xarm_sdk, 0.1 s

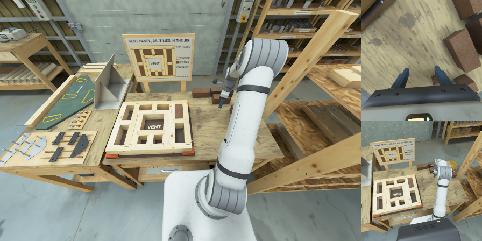R 610 -166 121, 0 1 -100, 87 -49 -1, 67. Base. Head -2 52. Camera -1 147 718, 62 -2 -79, -4 -100 0
arm.set_servo_cartesian([610.3, -166.1, 121.2, -179.7, -0.3, 60.7])
arm.set_gripper_position(517)
base.move(0.0, 0.0, 0.0)
head.move(-2.1, 52.0)

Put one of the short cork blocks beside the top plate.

arm.set_servo_cartesian([614.6, -217.1, 120.9, -179.9, 0.2, 71.2])
base.move(-0.1, 0.0, 0.0)
head.move(-2.1, 51.8)
